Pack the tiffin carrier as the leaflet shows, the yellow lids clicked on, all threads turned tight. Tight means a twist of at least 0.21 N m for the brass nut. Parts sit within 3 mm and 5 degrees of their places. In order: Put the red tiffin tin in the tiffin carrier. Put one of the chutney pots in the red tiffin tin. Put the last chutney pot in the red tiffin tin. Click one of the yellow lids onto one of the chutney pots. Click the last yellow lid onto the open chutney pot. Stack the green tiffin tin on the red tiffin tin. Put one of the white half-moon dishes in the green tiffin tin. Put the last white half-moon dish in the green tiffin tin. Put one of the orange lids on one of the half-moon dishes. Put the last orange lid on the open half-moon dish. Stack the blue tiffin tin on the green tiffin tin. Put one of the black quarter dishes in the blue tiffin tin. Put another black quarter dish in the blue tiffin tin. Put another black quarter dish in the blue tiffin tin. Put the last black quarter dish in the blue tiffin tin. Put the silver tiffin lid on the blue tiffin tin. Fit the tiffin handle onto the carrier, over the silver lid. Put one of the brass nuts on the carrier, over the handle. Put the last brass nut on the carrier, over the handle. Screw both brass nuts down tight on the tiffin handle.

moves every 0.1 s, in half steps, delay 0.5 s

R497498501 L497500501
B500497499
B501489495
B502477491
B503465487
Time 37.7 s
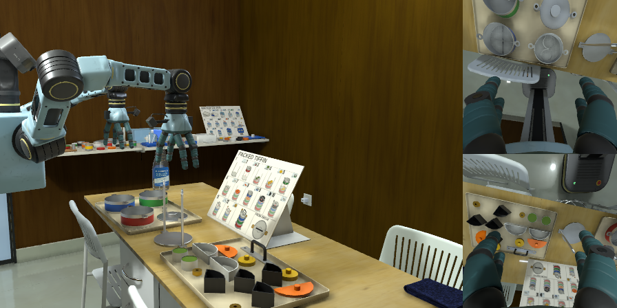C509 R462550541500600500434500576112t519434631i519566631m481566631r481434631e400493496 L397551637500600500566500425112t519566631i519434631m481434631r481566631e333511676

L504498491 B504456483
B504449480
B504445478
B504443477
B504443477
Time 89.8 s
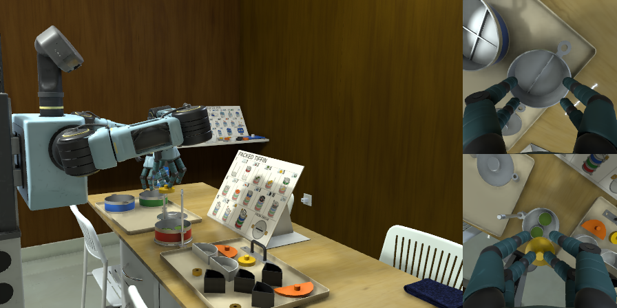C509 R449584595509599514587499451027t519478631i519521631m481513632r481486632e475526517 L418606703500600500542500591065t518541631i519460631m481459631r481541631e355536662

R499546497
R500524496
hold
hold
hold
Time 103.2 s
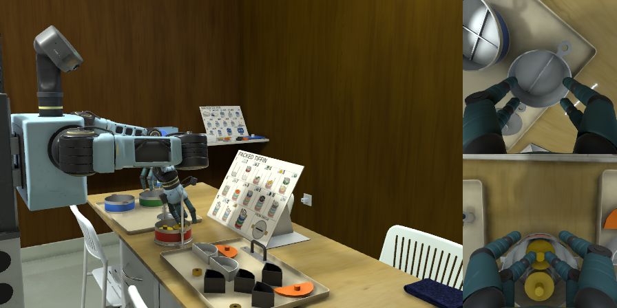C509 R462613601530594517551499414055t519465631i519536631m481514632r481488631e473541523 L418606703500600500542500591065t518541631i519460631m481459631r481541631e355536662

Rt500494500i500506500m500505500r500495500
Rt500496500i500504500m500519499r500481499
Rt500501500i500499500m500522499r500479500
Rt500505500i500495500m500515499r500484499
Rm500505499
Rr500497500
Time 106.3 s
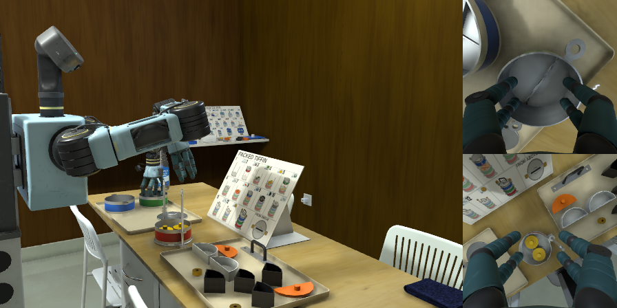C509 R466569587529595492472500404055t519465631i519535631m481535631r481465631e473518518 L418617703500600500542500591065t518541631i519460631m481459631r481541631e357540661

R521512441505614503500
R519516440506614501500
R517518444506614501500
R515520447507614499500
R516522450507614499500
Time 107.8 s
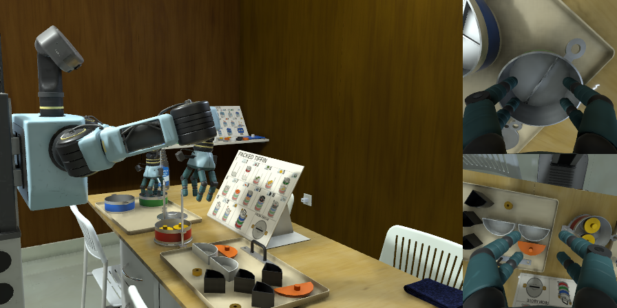C509 R476583556487599492449500586055t519465631i519535631m481535631r481465631e477520484 L418616703500600500542500591065t518541631i519460631m481459631r481541631e357540661

R499550497
hold
hold
hold
hold
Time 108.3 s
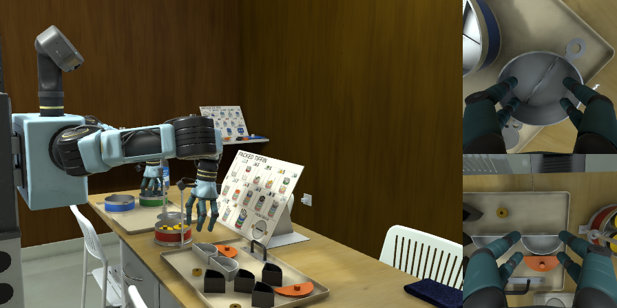C509 R478605552486599493453500588055t519465631i519535631m481535631r481465631e479529483 L418617703500600500542500591065t518541631i519460631m481459631r481541631e357540661

Lt500506500i500493500m500494500r500506500
Lt500508500i500491500m500491500r500509500
hold
hold
Lt500503500i500496500
Li500495500m500496500r500505500
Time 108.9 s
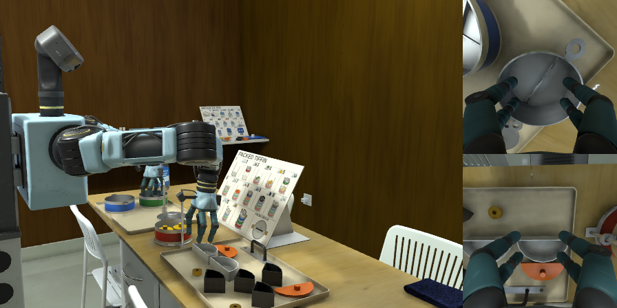C509 R478608552486599493452500588055t519465631i519535631m481535631r481465631e479530483 L418616703500600500542500591068t518543631i519458631m481458631r481542631e357540661

Lt500504499i500494499m500495499
Li500493499m500494499r500506499
Lt500504499i500492499
Lt500505499m500493499r500507499
Li500491499m500492499
Li500490499r500508499
Lt500506500m500491499
Lt500507499i500489498r500509498
Li500488498m500490498r500510498
Lm500489498
Lt501508499i500487497r500511498
L500488496i500486497m500488498r500512498
L499468493t501509499
L505444476i500485497m500487498r500513498
L514424449t501510498i500484496r500513497
L523418422m500486497r500514497
L529420401500502500500i500483496m500485497
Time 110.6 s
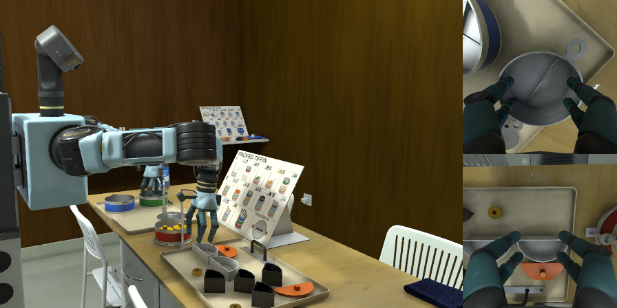C509 R478608552486599493452500588055t519465631i519535631m481535631r481465631e479530483 L418616703500600500542500591077t519547631i519454632m481453632r481547631e357540661

L532424391t500511498i500482497r500515497
L535426386m500484497r500516497e501472498
L534428383i500481496m500484496e506466496
L535428381t501512497i500480495m500483496r500517496e518466496
L535428381e525468495
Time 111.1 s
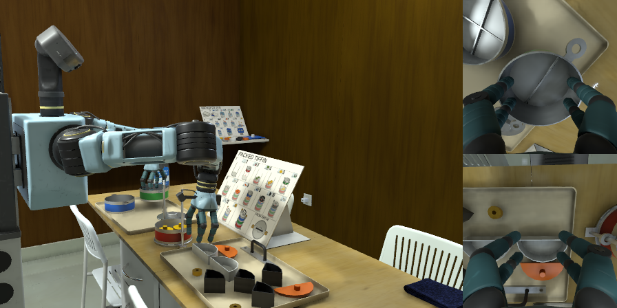C509 R477608552486599493452500588055t519465631i519535631m481535631r481465631e479530483 L421605694500600500542500591077t519548631i519454631m481453632r481547631e352534662

L535428381497502501500t501513497i500479495m500482496r500518496
L534428383i500478495r500519496
L534428383t500514498m500481496
L535430381500502500500i500477494m500480495r500520495
L537428382500502500500t500515497i500476494
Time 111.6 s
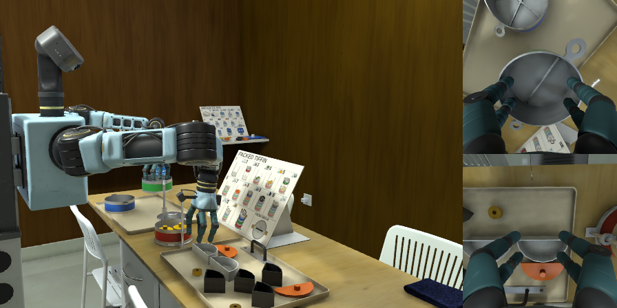C509 R478608552486599493452500588055t519465631i519535631m481535631r481465631e479530483 L429588669500600501543499590077t519547631i519454631m481453631r481547631e352528661

L535430381m500479495r500521495
L535428381t501515497i500475494
L534430383t501516497i500474494m500478495r500522495
L536430384498502499500t501516496i500474493m500478494e569454461
L536430384i500473493m500477494r500523494
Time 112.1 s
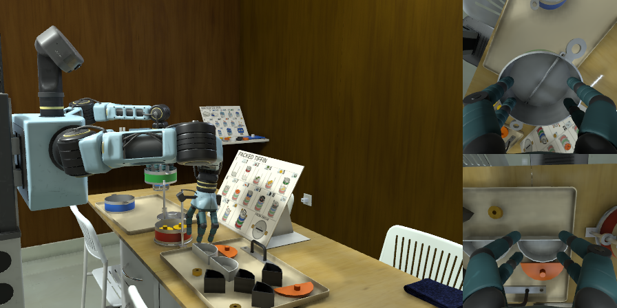C509 R478608552486599493452500588055t519465631i519535631m481535631r481465631e479530483 L435575648500600500544500590077t518548632i519454631m481453631r481547631e361522659

L535432381t501517496i500472492
L536448379m500476493r500524494
L534474378497502501500i500471492m500475493
L531512393t501518496r500525494
L524552416i500470491r500526493
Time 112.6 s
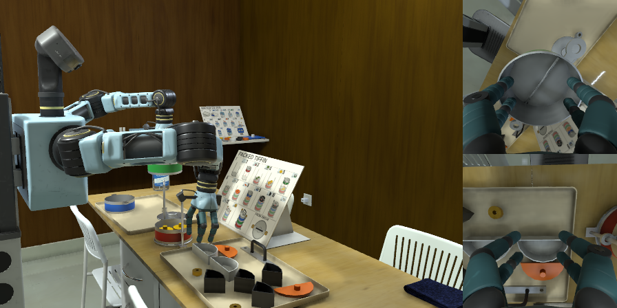C509 R478608552486599493452500588055t519465631i519535631m481535631r481465631e479530483 L443561624500600500544500590078t519548631i519454632m481453631r481547631e375513652

L514584445i500469491m500474493
L505604471t501519495i500469490m500473492r500527493
L501604489i500468490
L497588496t501520495m500472492r500528492
L496562498i500467489m500472491
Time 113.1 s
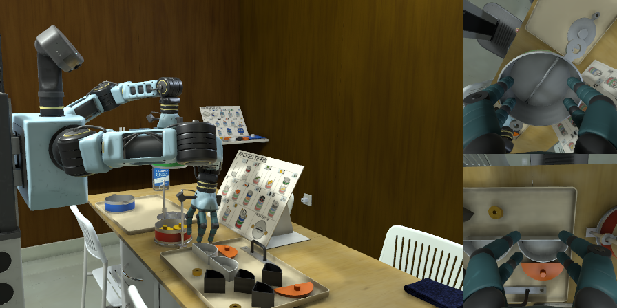C509 R478608552486599493452500588055t519465631i519535631m481535631r481465631e479530483 L451555600499600500545501589078t519548631i519454632m481453631r481547631e389509642

L496532500501500498500i500466489m500471491
Lt501521495r500529492
L497502501t501521494i500465488m500470491r500530491
Lt501522494m500470490
Li500464487m500469490r500530490
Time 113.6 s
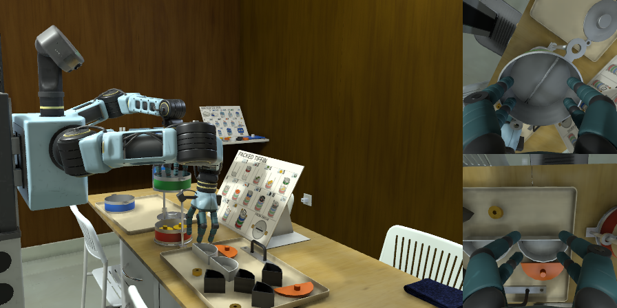C509 R478608552486599493452500588055t519465631i519535631m481535631r481465631e479530483 L452574595499600499545501589078t519548631i519454632m481453631r481547632e393516642

Lr500531490
Lt501523494i500463487m500468490
L499498502i500462486m500467489r500532489
L498498504t501523493
L498500504t501524493i500461486m500466489r500533489
L497502501i500461485m500466488
